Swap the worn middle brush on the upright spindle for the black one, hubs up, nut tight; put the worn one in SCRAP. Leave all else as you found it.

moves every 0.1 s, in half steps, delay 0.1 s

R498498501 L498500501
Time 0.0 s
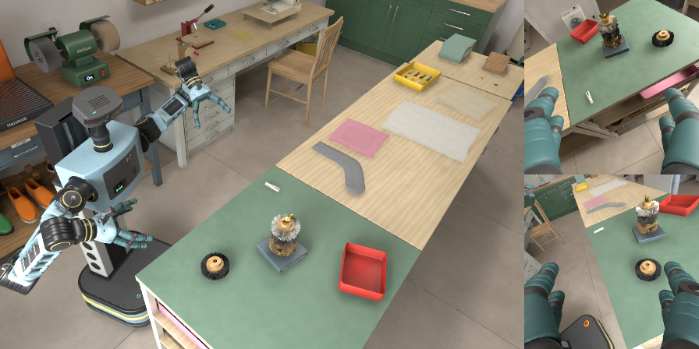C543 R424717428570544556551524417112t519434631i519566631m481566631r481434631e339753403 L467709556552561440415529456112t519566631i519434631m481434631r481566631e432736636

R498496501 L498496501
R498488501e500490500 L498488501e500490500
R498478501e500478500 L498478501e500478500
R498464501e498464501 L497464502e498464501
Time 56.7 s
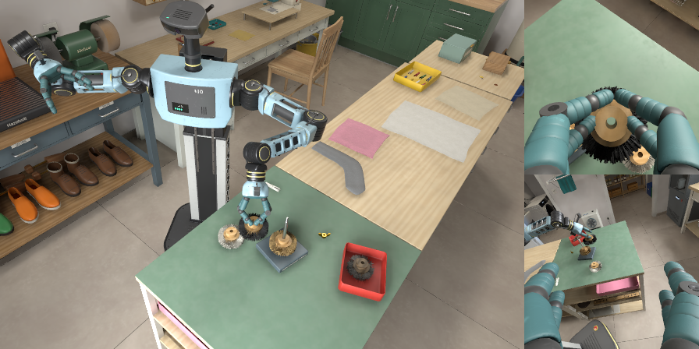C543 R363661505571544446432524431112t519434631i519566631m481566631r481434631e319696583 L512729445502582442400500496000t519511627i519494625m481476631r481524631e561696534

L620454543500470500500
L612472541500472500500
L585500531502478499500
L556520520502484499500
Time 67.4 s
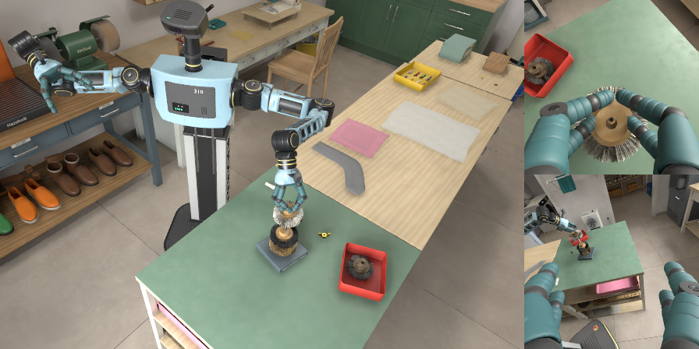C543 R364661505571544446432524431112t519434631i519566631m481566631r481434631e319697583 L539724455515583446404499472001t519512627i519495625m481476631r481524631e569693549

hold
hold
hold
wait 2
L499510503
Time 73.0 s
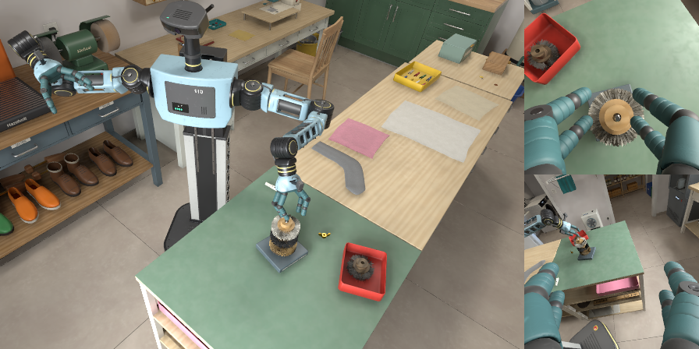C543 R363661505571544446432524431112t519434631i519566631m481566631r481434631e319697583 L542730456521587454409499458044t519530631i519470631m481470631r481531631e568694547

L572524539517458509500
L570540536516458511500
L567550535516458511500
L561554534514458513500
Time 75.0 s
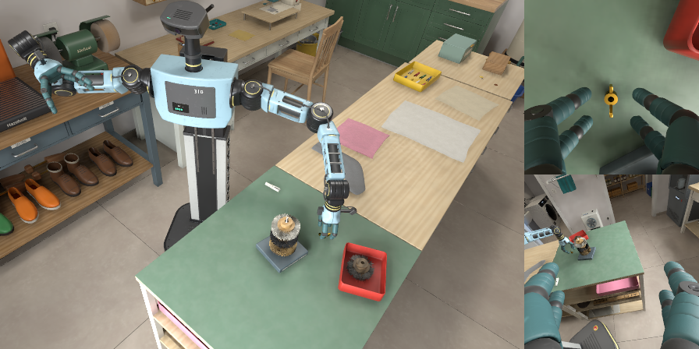C543 R364661505571544446432524431112t519434631i519566631m481566631r481434631e319697583 L580777476500600500501500400044t519530631i519470631m481470631r481531631e569698549

hold
hold
L501502502t500495500i500505500m500505500r500495500
L499504503500502500500
L499508503t500495500i500505500r500495500
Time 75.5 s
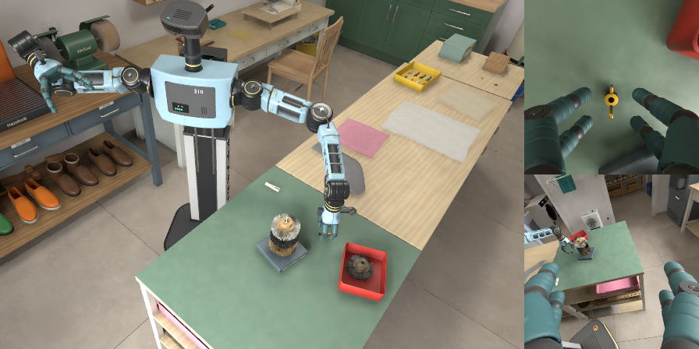C543 R364661505571545446432524431112t519434631i519566631m481566631r481434631e319697583 L580778477500600500502500400042t519529631i519471631m481470631r481530631e569699549

L499508503t500495500i500505500m500505500r500495500
L499510503t500495500i500505500m500505500r500495500
L499510503t500496500i500505500m500505500r500495500
L498510501t500496500i500505500m500505500r500495500
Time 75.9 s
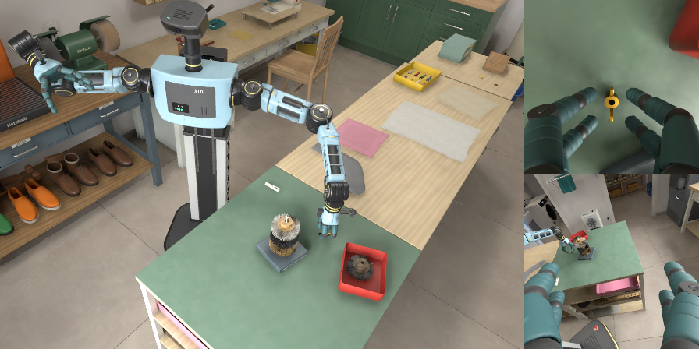C543 R364661505571544446432524431112t519434631i519566631m481566631r481434631e319697583 L580779477500600500501500400029t519522631i519477631m481476631r481524631e568699548

L498510501t500496500i500505500m500505500r500495500
L498510501t500496500i500505500m500505500r500495500
L499508503t500496500i500505500m500505500r500495500
L501506502t500496500i500505500m500505500r500495500
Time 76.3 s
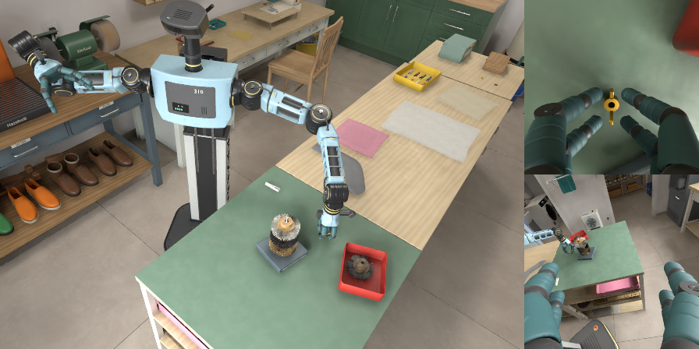C543 R364661505571544446432524431112t519434631i519566631m481566631r481434631e319697583 L580781477500600500501500400018t519517631i519483631m481482631r481518631e568700548

Lt500496500i500505500m500504500r500495500
Lt500496500i500505500m500505500r500495500
Lt500496500i500505500m500505500r500495500
Lt500496500i500505500m500505500r500495500
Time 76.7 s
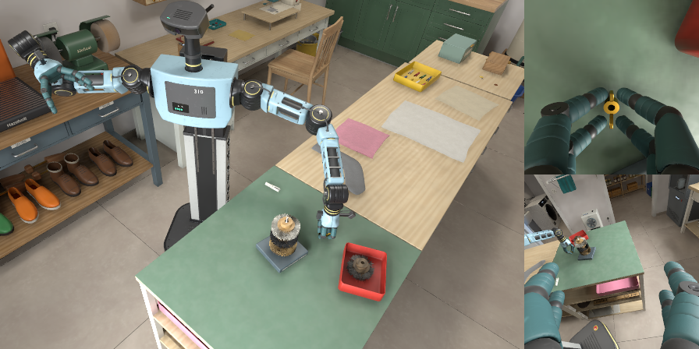C543 R364661505571544446432524431112t519434631i519566631m481566631r481434631e319697583 L580782477500600500501500400009t519513631i519488631m481487631r481513631e568700547

Lt500496500i500505500m500505500r500495500
Lt500499500i500501500m500502500r500498500
Lt500496498i500508496m500507497r500493497
L499500503t500491495i500516491m500515492r500485492
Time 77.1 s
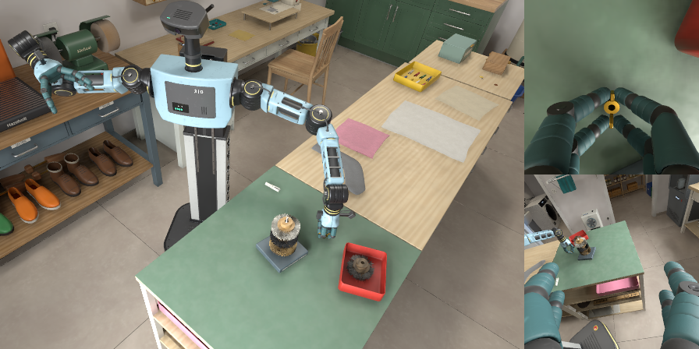C543 R364661505571544446432524431112t519434631i519566631m481566631r481434631e319697583 L580782477500600500501500400002t519510631i519492632m481491632r481509632e568700547

Lt500487493i500521488m500520488r500480488
L498488501m500519489r500481489
L497466502500504500500
L489436497500506500500m500518490
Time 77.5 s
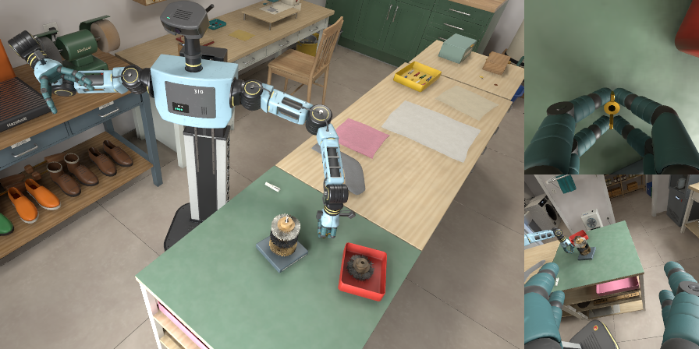C543 R364661505571545446432524431112t519434631i519566631m481566631r481434631e319697583 L580782477500600500501500400000t519508630i519493631m481492630r481507630e568700547

L478408494500510500500
L464390486500512500500
L451384480500516500500
L438386474500516500500
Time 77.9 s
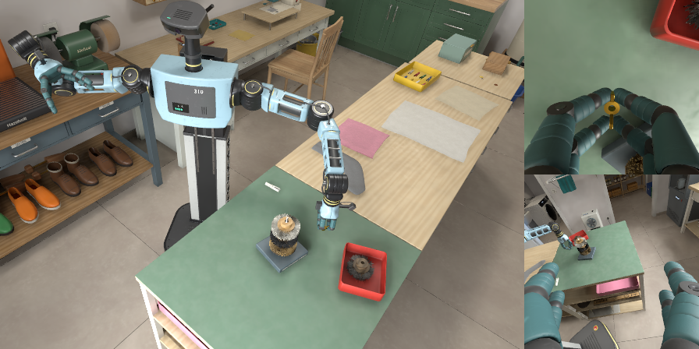C543 R364661505571545446432524431112t519434631i519566631m481566631r481434631e319697583 L577769475500600500496500400000t519508630i519493631m481492630r481507630e569697550

L429390470500516500500
L422396467500514500500
L414402464500516500500
L411410462500514500500
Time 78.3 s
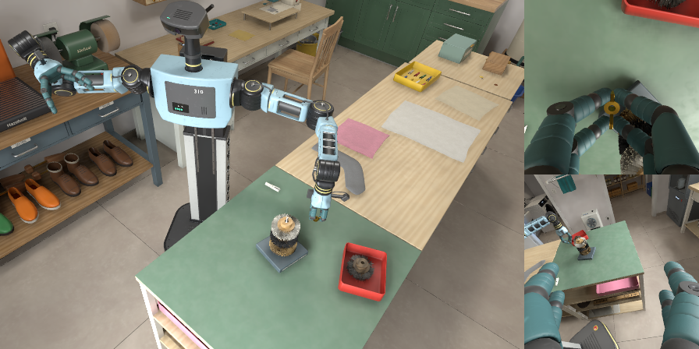C543 R364661505571545446432524431112t519434631i519566631m481566631r481434631e319697583 L566750470500600499487499401000t519508630i519493631m481492630r481507630e568695547

L405416461501516502500
L402428460501514502500
L402442460501514502500
L415464466500512500500e464490442
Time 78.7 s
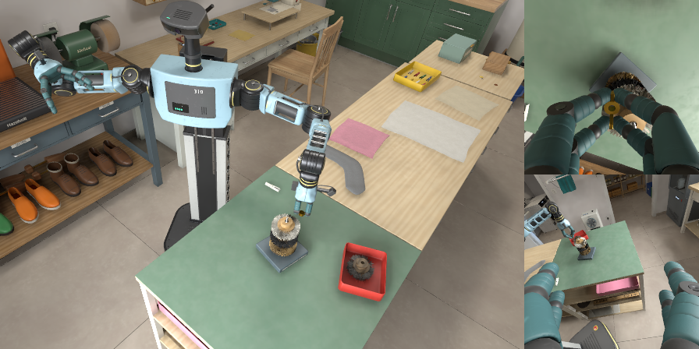C543 R364661505571545446432524431112t519434631i519566631m481566631r481434631e319697583 L549735462500600500477500403000t519508630i519493631m481492630r481507630e564694538

L439490475500510500500e472492461
L464508486
hold
hold
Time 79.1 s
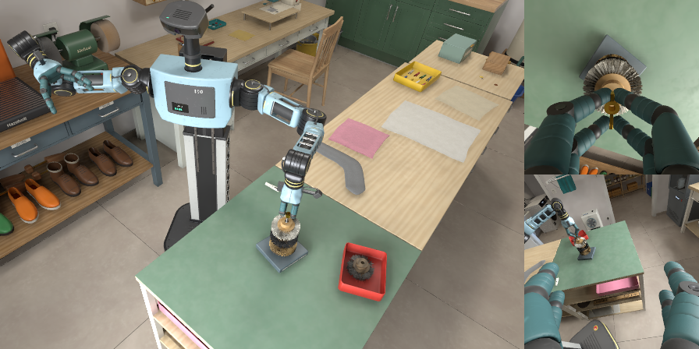C543 R363661505571544446432524431112t519434631i519566631m481566631r481434631e319696583 L538733458500600500472500404000t519508630i519493631m481492630r481507630e559693531

hold
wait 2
L499502503
L499506503
L501510502
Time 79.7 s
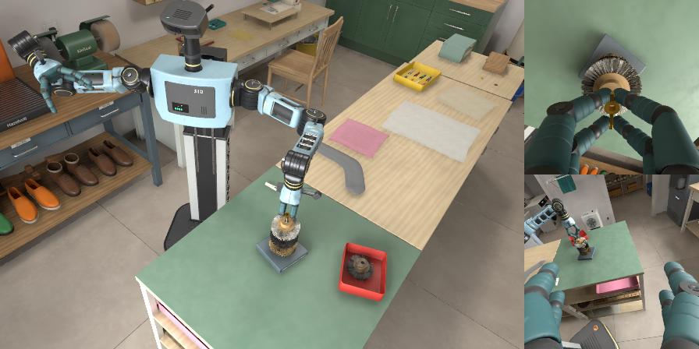C543 R363661505571544446432524431112t519434631i519566631m481566631r481434631e319696583 L538733458500600500472500404000t519508630i519493631m481492630r481507630e559693530

L501512502
L501514502
L499514503
L499514503
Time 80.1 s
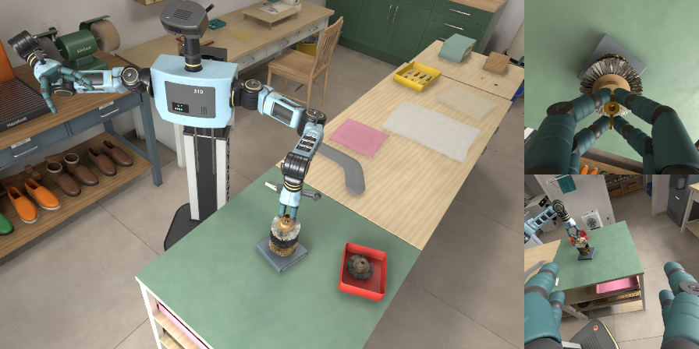C543 R363661505571544446432524431112t519434631i519566631m481566631r481434631e319696583 L538735458500600500472500404000t519508630i519493631m481492630r481507630e559694530

L501514502
L501510502500520500500
L501506502500556500500
L498502501500588500500
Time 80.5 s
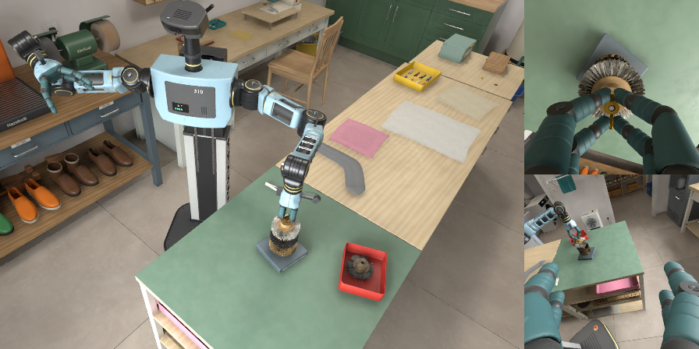C543 R364661505571544446432524431112t519434631i519566631m481566631r481434631e319696583 L538738458500600500472500404000t519508630i519493631m481492630r481507630e559694531

L498502501500606500500
L498502501500612500500
L498502501500614500500
L498500501500596500500
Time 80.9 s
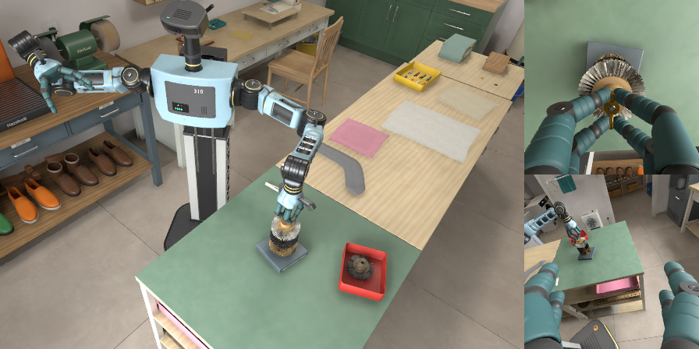C543 R364661505571544446432524431112t519434631i519566631m481566631r481434631e319696583 L538738458500600500425500434000t519508630i519493631m481492630r481507630e559694531

L498500501498560501500
Lt500489495m500519490r500481490
hold
hold
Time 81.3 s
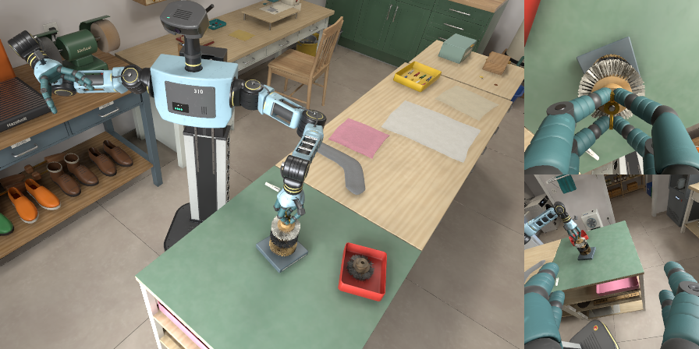C543 R364661505571544446432524431112t519434631i519566631m481566631r481434631e319697583 L538738458500600500404500471000t519508630i519493631m481492630r481507630e559695531

hold
L499500503496500498500t500495498i500510496m500510496r500490496
L498498504489500497500t500501500i500501500m500501500r500501500
L498496504477500493500t500502500i500498500m500498500r500502500
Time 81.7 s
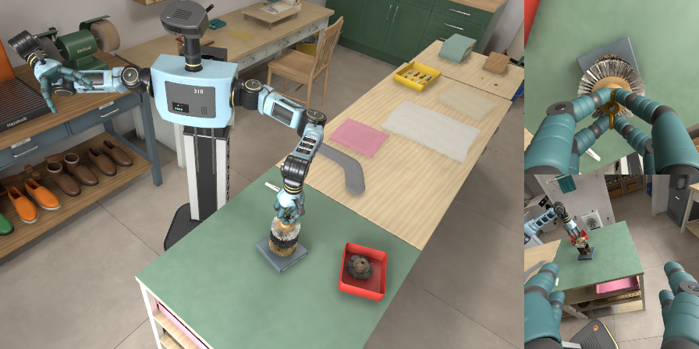C543 R364661505571544446432524431112t519434631i519566631m481566631r481434631e319696583 L538738458500600499404500472000t519509630i519493631m481492630r481508630e559695531

L498494504467498491500t500504500i500496500m500496500r500504500
L499492503459498489500t500510500i500488499m500490500r500511500
L501492502456500489500t500518500i500476498m500478499r500521500
L502492499455500487500t500516501i500482500m500482500
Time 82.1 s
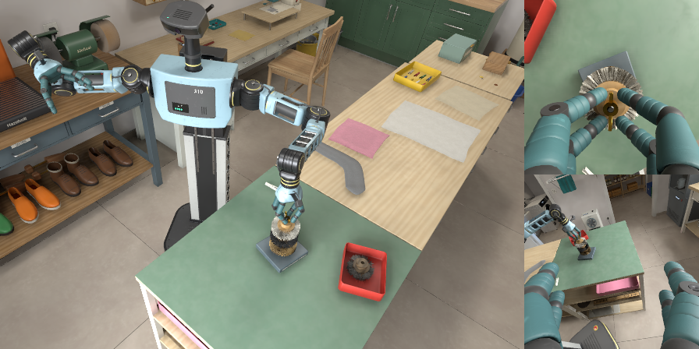C543 R363661505571544446432524431112t519434631i519566631m481566631r481434631e319697583 L538737457506598480404500472016t519516630i519484631m481485631r481515631e563694537

L502494496455500487500m500489500r500511500
L503494494456500489500i500497500
L502496487459500489500r500502500
L492496467473500493500t500501500
